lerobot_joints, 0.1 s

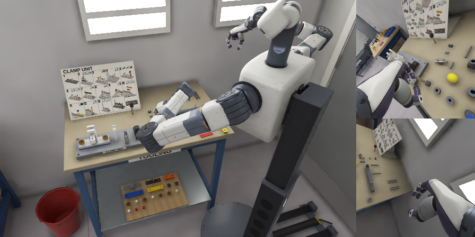R joints 74 93 -57 121 87 -70 20, 449 -401 386, 0 -1 -100, 99 17 0, 36, tips 15 21 124, 24 72 125, 6 72 125, -10 40 66, -22 39 59. L joints 52 31 -75 113 20 -106 100, 504 123 134, 1 2 -100, -85 -53 -2, 15, tips 17 -25 106, 17 -66 107, 6 -44 74, -10 -40 66, -21 -39 60. Torso joints 835. Base. Camera -261 879 1015, 51 -58 -63, -74 -67 2
{"right_j1.pos": 74.1, "right_j2.pos": 93.4, "right_j3.pos": -56.5, "right_j4.pos": 121.0, "right_j5.pos": 87.5, "right_j6.pos": -69.6, "right_j7.pos": 19.8, "right_grip.pos": 37, "right_thumb_x.pos": 14.7, "right_thumb_y.pos": 21.5, "right_thumb_z.pos": 124.4, "right_index_x.pos": 23.8, "right_index_y.pos": 72.1, "right_index_z.pos": 125.2, "right_middle_x.pos": 6.5, "right_middle_y.pos": 72.1, "right_middle_z.pos": 125.4, "right_ring_x.pos": -9.9, "right_ring_y.pos": 40.4, "right_ring_z.pos": 65.8, "right_little_x.pos": -21.6, "right_little_y.pos": 38.9, "right_little_z.pos": 59.3, "left_j1.pos": 51.9, "left_j2.pos": 30.8, "left_j3.pos": -75.2, "left_j4.pos": 112.8, "left_j5.pos": 20.3, "left_j6.pos": -106.2, "left_j7.pos": 100.1, "left_grip.pos": 16, "left_thumb_x.pos": 16.8, "left_thumb_y.pos": -24.7, "left_thumb_z.pos": 106.2, "left_index_x.pos": 17.4, "left_index_y.pos": -66.4, "left_index_z.pos": 107.1, "left_middle_x.pos": 6.2, "left_middle_y.pos": -43.9, "left_middle_z.pos": 73.6, "left_ring_x.pos": -9.8, "left_ring_y.pos": -40.1, "left_ring_z.pos": 66.2, "left_little_x.pos": -21.3, "left_little_y.pos": -38.9, "left_little_z.pos": 59.7, "t1.pos": 834.9, "forward.pos": 0.0, "left.pos": 0.0, "turn_left.pos": 0.0}

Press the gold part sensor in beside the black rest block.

{"right_j1.pos": 74.1, "right_j2.pos": 93.4, "right_j3.pos": -56.5, "right_j4.pos": 121.0, "right_j5.pos": 87.5, "right_j6.pos": -69.6, "right_j7.pos": 19.8, "right_grip.pos": 37, "right_thumb_x.pos": 14.8, "right_thumb_y.pos": 20.7, "right_thumb_z.pos": 124.4, "right_index_x.pos": 23.8, "right_index_y.pos": 72.0, "right_index_z.pos": 125.2, "right_middle_x.pos": 6.5, "right_middle_y.pos": 72.0, "right_middle_z.pos": 125.4, "right_ring_x.pos": -9.9, "right_ring_y.pos": 40.5, "right_ring_z.pos": 65.8, "right_little_x.pos": -21.3, "right_little_y.pos": 38.8, "right_little_z.pos": 59.3, "left_j1.pos": 52.0, "left_j2.pos": 26.3, "left_j3.pos": -78.9, "left_j4.pos": 113.9, "left_j5.pos": 19.5, "left_j6.pos": -105.4, "left_j7.pos": 99.2, "left_grip.pos": 16, "left_thumb_x.pos": 17.3, "left_thumb_y.pos": -24.8, "left_thumb_z.pos": 106.6, "left_index_x.pos": 17.2, "left_index_y.pos": -68.5, "left_index_z.pos": 107.6, "left_middle_x.pos": 6.2, "left_middle_y.pos": -43.9, "left_middle_z.pos": 73.8, "left_ring_x.pos": -9.8, "left_ring_y.pos": -40.1, "left_ring_z.pos": 64.6, "left_little_x.pos": -21.2, "left_little_y.pos": -38.9, "left_little_z.pos": 58.2, "t1.pos": 834.7, "forward.pos": 0.0, "left.pos": 0.1, "turn_left.pos": 0.0}
